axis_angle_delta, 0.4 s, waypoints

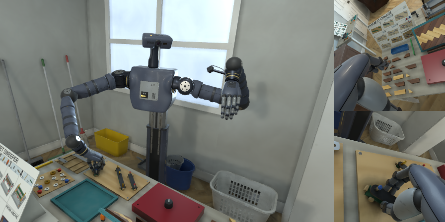R 416 -200 32, 0 0 -100, -61 79 0, 18, tips 14 31 124, 23 64 125, 6 64 125, -10 43 56, -22 42 51. L 408 454 470, 0 0 -100, -100 0 0, 96, tips 15 12 123, 21 -106 124, 4 -106 125, -13 -107 122, -28 -104 102. Base. Camera 1260 415 718, -92 -24 -30, -27 96 6

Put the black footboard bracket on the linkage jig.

right position: 0.1 -0.2 -0.6; rotation: -0.76 -0.64 -0.07 6.1; gripper: 0.3; thumb: 0.1 1.1 -0.3; index: -0.1 -0.4 -0.1; middle: 0.0 -0.5 -0.2; ring: 0.0 0.0 0.0; little: 0.0 0.0 0.0
left position: 0.0 0.0 0.0
base: 0.0 0.0 0.0
